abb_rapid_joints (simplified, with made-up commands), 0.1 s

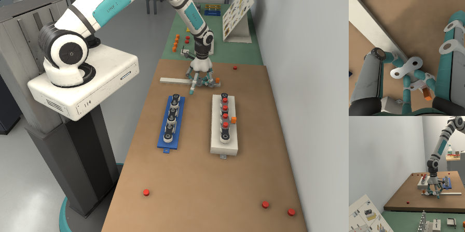R joints -70 58 86 0 36 45, 260 560 861, 0 0 -100, 91 42 0, 33, tips 0 -25 132, 111 -36 131, 15 20 132, -14 20 132, -112 -37 130. Torso joints 793. Base. Camera 711 -401 1620, -39 61 -69, 85 53 0
MoveAbsJ [-70.2,57.7,85.8,0.2,36.2,45.4], v10, fine, tool0;
g_MoveTo 33.1;
Set_thumb [0.0,-24.6,132.2];
Set_index [110.5,-35.7,131.4];
Set_middle [14.6,19.9,132.2];
Set_ring [-14.2,19.7,132.2];
Set_little [-112.1,-36.6,129.8];
Set_torso [793.1];
Set_base [0.0,0.0,0.0];

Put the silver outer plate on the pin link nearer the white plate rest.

MoveAbsJ [-70.3,57.8,85.8,0.2,36.2,45.4], v10, fine, tool0;
g_MoveTo 24.4;
Set_thumb [0.0,-20.6,132.2];
Set_index [112.5,-36.7,129.4];
Set_middle [11.7,15.9,132.2];
Set_ring [-11.2,15.8,132.2];
Set_little [-112.6,-36.8,129.6];
Set_base [0.0,0.2,0.0];
